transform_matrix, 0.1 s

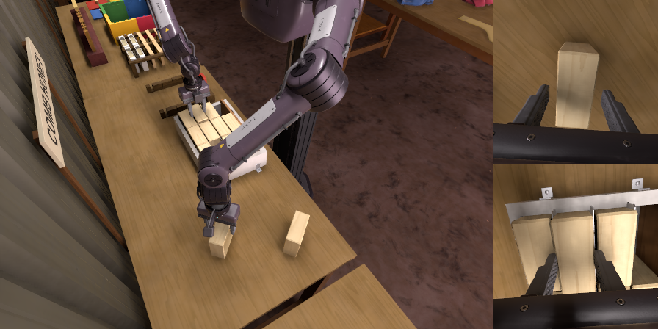R 323 -144 132, 0 -1 -100, -99 11 0, 45. L 516 341 115, 0 0 -100, 63 -78 0, 65. Base. Camera 683 703 908, -37 -51 -78, -82 58 1
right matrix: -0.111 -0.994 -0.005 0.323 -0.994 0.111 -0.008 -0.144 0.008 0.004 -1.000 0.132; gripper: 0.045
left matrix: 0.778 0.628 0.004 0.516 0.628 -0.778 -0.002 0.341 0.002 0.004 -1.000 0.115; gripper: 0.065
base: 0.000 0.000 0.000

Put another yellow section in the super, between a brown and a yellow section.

right matrix: -0.111 -0.994 -0.004 0.323 -0.994 0.111 -0.006 -0.145 0.006 0.003 -1.000 0.130; gripper: 0.057
left matrix: 0.778 0.628 0.003 0.516 0.628 -0.778 -0.003 0.341 0.001 0.004 -1.000 0.113; gripper: 0.025
